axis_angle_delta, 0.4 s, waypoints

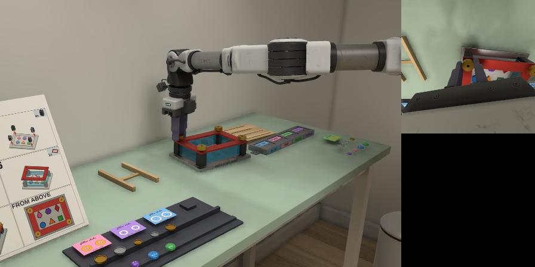R 860 231 73, 1 0 -100, 16 -99 0, 25. Base. Camera -21 1127 499, 63 -71 -32, -74 -67 3

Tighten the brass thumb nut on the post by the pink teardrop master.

position: 0.0 0.0 0.0; rotation: -0.01 0.00 1.00 54.2; gripper: 4.0
base: 0.0 0.0 0.0
